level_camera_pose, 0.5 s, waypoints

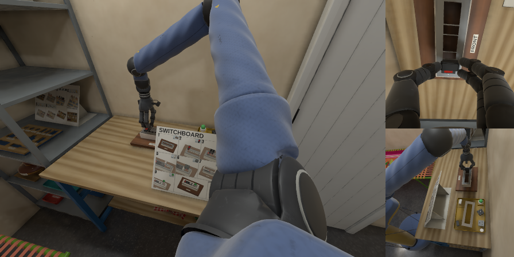R -270 523 771, -1 100 -1, -24 -1 -97, 38, tips 0 -31 176, 15 30 178, -15 30 178. Head -58 36. Camera 648, 0 59 81, 100 0 0
R433631443499600499476499403038t500500500i500500500m500500500 E500500

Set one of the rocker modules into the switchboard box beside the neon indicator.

R430633444498600499476499403023t500517495i500488497m500487496 E501500
